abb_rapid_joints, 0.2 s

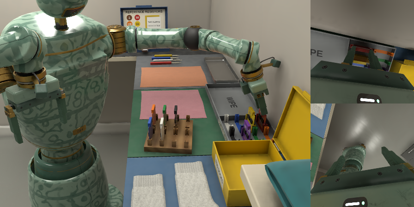R joints 143 62 -100 126 -105 121 -156, 417 -257 185, 0 0 -100, -2 -100 0, 110. L joints 109 43 -87 68 104 -106 103, 699 382 80, 25 24 -94, 69 -72 0, 39. Torso joints 168. Base. Camera 1088 -557 595, -61 65 -46, 74 68 -2
T_ROB_R: MoveAbsJ [142.9,61.5,-99.9,125.5,-104.9,120.7,-156.0], vmax, fine, tool0;
T_ROB_R: g_MoveTo 110.0;
T_ROB_L: MoveAbsJ [109.0,42.6,-86.8,68.5,104.1,-105.5,102.7], vmax, fine, tool0;
T_ROB_L: g_MoveTo 38.9;
Set_torso [168.1];
Set_base [0.0,0.0,0.0];

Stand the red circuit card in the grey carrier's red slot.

T_ROB_L: MoveAbsJ [108.7,42.5,-86.8,68.4,104.2,-105.3,102.5], vmax, fine, tool0;
T_ROB_L: g_MoveTo 28.9;
Set_base [0.0,0.1,0.0];
